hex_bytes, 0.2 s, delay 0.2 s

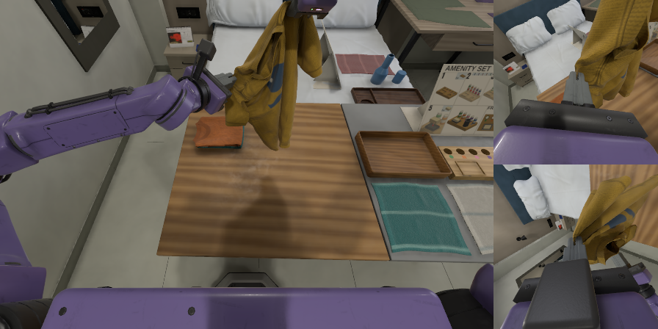R 92 171 459, -8 68 73, -1 73 -69, 3. L -44 327 457, 45 37 81, 72 39 -57, 3. Base. Head 0 57. Camera 757, 0 84 54, 100 0 0

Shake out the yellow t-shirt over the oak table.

7A279F8087E9852807F7580784787683C8736CCF7F800800800800800
